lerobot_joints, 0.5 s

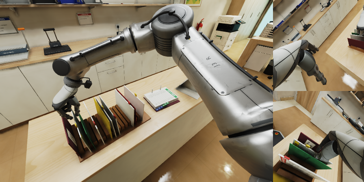R joints 111 23 -94 91 133 -45 -40, 531 175 186, 4 -10 -99, -38 92 -11, 1, tips 17 39 135, 16 66 137, 7 47 80, -11 44 71. L joints 0 85 45 129 92 -99 36, 429 501 377, 0 0 -100, -100 -1 0, 104, tips 9 10 133, 25 -112 135, 6 -113 135, -11 -113 131. Torso joints 735. Base. Head -14 38. Camera 138 -15 586, 76 -19 -62, -24 -97 0
{"right_j1.pos": 110.7, "right_j2.pos": 23.2, "right_j3.pos": -94.2, "right_j4.pos": 90.9, "right_j5.pos": 133.1, "right_j6.pos": -44.8, "right_j7.pos": -40.1, "right_grip.pos": 1, "right_thumb_x.pos": 16.7, "right_thumb_y.pos": 39.4, "right_thumb_z.pos": 134.5, "right_index_x.pos": 16.4, "right_index_y.pos": 66.4, "right_index_z.pos": 136.8, "right_middle_x.pos": 7.0, "right_middle_y.pos": 47.1, "right_middle_z.pos": 79.9, "right_ring_x.pos": -10.6, "right_ring_y.pos": 43.5, "right_ring_z.pos": 71.1, "left_j1.pos": -0.1, "left_j2.pos": 84.5, "left_j3.pos": 45.3, "left_j4.pos": 129.0, "left_j5.pos": 91.6, "left_j6.pos": -99.1, "left_j7.pos": 35.7, "left_grip.pos": 100, "left_thumb_x.pos": 8.8, "left_thumb_y.pos": 10.0, "left_thumb_z.pos": 133.1, "left_index_x.pos": 24.9, "left_index_y.pos": -112.4, "left_index_z.pos": 134.9, "left_middle_x.pos": 6.5, "left_middle_y.pos": -112.6, "left_middle_z.pos": 135.3, "left_ring_x.pos": -11.3, "left_ring_y.pos": -113.2, "left_ring_z.pos": 131.3, "t1.pos": 734.7, "forward.pos": 0.0, "left.pos": 0.0, "turn_left.pos": 0.0, "pan.pos": -13.9, "tilt.pos": 37.9}

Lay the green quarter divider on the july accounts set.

{"right_j1.pos": 107.5, "right_j2.pos": 27.2, "right_j3.pos": -91.9, "right_j4.pos": 92.4, "right_j5.pos": 135.5, "right_j6.pos": -43.5, "right_j7.pos": -44.5, "right_grip.pos": 0, "right_thumb_x.pos": 17.1, "right_thumb_y.pos": 39.7, "right_thumb_z.pos": 134.1, "right_index_x.pos": 17.1, "right_index_y.pos": 62.5, "right_index_z.pos": 135.9, "right_middle_x.pos": 7.0, "right_middle_y.pos": 47.0, "right_middle_z.pos": 79.9, "right_ring_x.pos": -10.7, "right_ring_y.pos": 43.8, "right_ring_z.pos": 70.6, "left_j1.pos": -0.1, "left_j2.pos": 84.4, "left_j3.pos": 45.4, "left_j4.pos": 128.9, "left_j5.pos": 91.5, "left_j6.pos": -99.2, "left_j7.pos": 35.6, "left_grip.pos": 100, "left_thumb_x.pos": 8.8, "left_thumb_y.pos": 9.9, "left_thumb_z.pos": 133.1, "left_index_x.pos": 24.9, "left_index_y.pos": -112.4, "left_index_z.pos": 134.9, "left_middle_x.pos": 6.5, "left_middle_y.pos": -112.6, "left_middle_z.pos": 135.3, "left_ring_x.pos": -11.3, "left_ring_y.pos": -113.2, "left_ring_z.pos": 131.3, "t1.pos": 734.7, "forward.pos": 0.0, "left.pos": 0.0, "turn_left.pos": 0.0, "pan.pos": -14.0, "tilt.pos": 37.9}
